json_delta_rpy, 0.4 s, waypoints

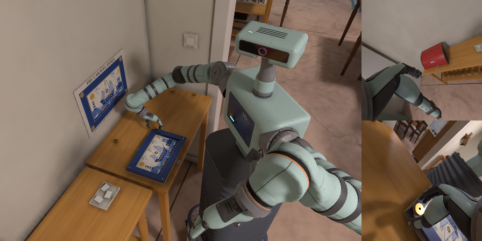R 332 -416 49, 0 1 -100, -89 46 0, 50, tips 13 8 105, 17 70 105, 3 71 105. L 378 414 575, 0 0 -100, -100 0 0, 81, tips 13 10 103, 18 -89 104, 3 -90 105. Base. Camera 511 601 1092, -23 -68 -70, -95 31 0

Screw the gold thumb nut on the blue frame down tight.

{"right": {"position": {"x": 1.5, "y": -0.3, "z": 0.6}, "rotation": {"roll": -0.5, "pitch": 0.4, "yaw": 42.1}, "index": {"index_x": 0.0, "index_y": -0.1, "index_z": 0.0}, "middle": {"middle_x": 0.0, "middle_y": 0.1, "middle_z": 0.0}}, "left": {"position": {"x": -0.4, "y": 0.1, "z": 0.0}, "rotation": {"roll": -0.1, "pitch": 0.0, "yaw": 0.0}}}
